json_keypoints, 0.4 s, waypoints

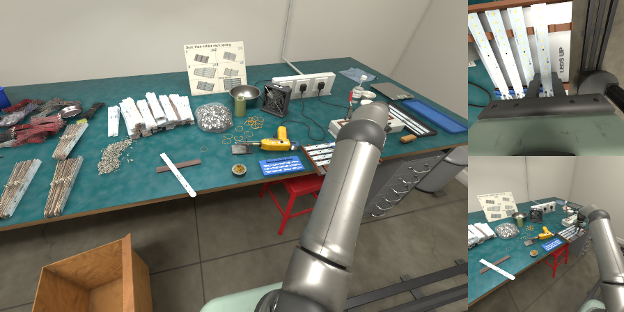R 524 -493 28, 0 0 -100, -100 -1 0, 23. Base. Camera 13 134 641, 70 -14 -70, -20 -98 0
{"arm": {"points": [523.7, -493.3, 148.2, 545.3, -493.1, 28.2, 501.8, -493.5, 28.2]}, "base": [0.0, 0.0, 0.000]}

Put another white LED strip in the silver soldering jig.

{"arm": {"points": [525.7, -494.0, 158.2, 547.5, -493.2, 38.2, 503.5, -494.2, 38.2]}, "base": [-0.4, -0.7, 0.000]}
